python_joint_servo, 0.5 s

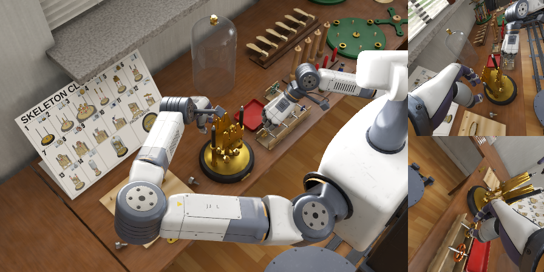R joints 17 45 -32 117 69 -69 -54, 429 -156 83, 21 0 -98, 0 100 0, 8, tips 15 30 124, 15 63 125, 7 43 74, -10 40 66, -21 39 59. L joints 110 50 -114 112 109 -39 2, 494 99 278, -14 -12 -98, -58 82 -2, 25, tips 15 -27 124, 24 -67 125, 7 -67 125, -10 -41 66, -22 -39 59. Torso joints 717. Base. Camera -87 645 1322, 43 -40 -81, -70 -71 -2
right.servo_j([0.290, 0.794, -0.557, 2.041, 1.209, -1.202, -0.939])
right.gripper.move(0.008)
right.move_thumb(0.015, 0.030, 0.124)
right.move_index(0.015, 0.063, 0.125)
right.move_middle(0.007, 0.043, 0.074)
right.move_ring(-0.010, 0.040, 0.066)
right.move_little(-0.021, 0.039, 0.059)
left.servo_j([1.924, 0.868, -1.991, 1.953, 1.900, -0.685, 0.031])
left.gripper.move(0.025)
left.move_thumb(0.015, -0.027, 0.124)
left.move_index(0.024, -0.067, 0.125)
left.move_middle(0.007, -0.067, 0.125)
left.move_ring(-0.010, -0.041, 0.066)
left.move_little(-0.022, -0.039, 0.059)
torso.move(0.717)
base.move(0.000, 0.000, 0.000)

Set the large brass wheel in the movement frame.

right.gripper.move(0.009)
right.move_thumb(0.015, 0.030, 0.125)
right.move_index(0.015, 0.064, 0.126)
right.move_middle(0.006, 0.043, 0.074)
right.move_ring(-0.010, 0.041, 0.066)
left.servo_j([1.831, 1.037, -1.869, 1.756, 2.211, -1.020, -0.650])
left.move_middle(0.007, -0.068, 0.125)
left.move_little(-0.021, -0.039, 0.060)
